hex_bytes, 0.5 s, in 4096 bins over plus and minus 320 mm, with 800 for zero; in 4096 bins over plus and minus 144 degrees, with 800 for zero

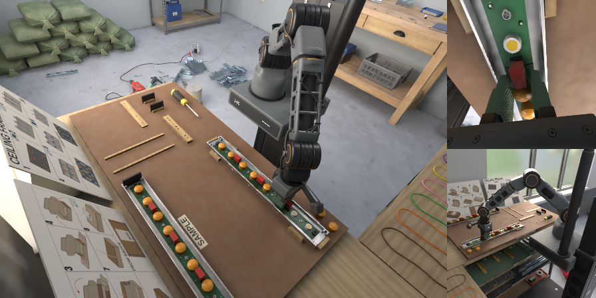R 231 629 437, 0 100 0, -77 0 -64, 25. Base. Camera 680, 6 71 70, 100 -9 0

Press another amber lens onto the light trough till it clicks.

80280187B800800800FF7800800800
